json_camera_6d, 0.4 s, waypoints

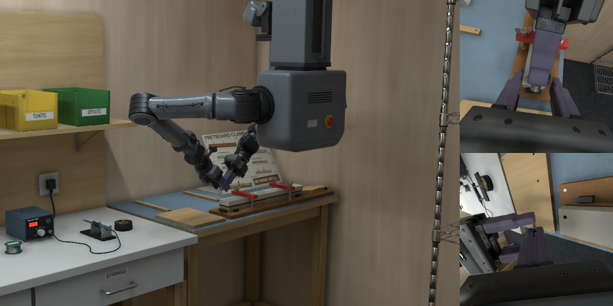R -23 128 2689, -50 78 -38, 50 62 61, 3. L -34 134 2678, 48 62 62, 71 13 -69, 48. Base. Camera 1588, 1 -99 -16
{"right": {"position": [-0.023, 0.128, 2.689], "rotation": [-0.705, -0.118, 0.700, 0.500, 0.616, 0.608], "gripper": 0.003}, "left": {"position": [-0.034, 0.134, 2.678], "rotation": [0.508, -0.773, 0.381, 0.713, 0.129, -0.689], "gripper": 0.048}, "base": [0.000, 0.000, 0.000]}

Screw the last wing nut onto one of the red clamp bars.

{"right": {"position": [-0.023, 0.128, 2.689], "rotation": [-0.704, -0.119, 0.700, 0.500, 0.617, 0.608], "gripper": 0.000}, "left": {"position": [-0.045, 0.124, 2.667], "rotation": [0.489, -0.769, 0.411, 0.738, 0.113, -0.666], "gripper": 0.048}, "base": [0.000, 0.000, 0.000]}
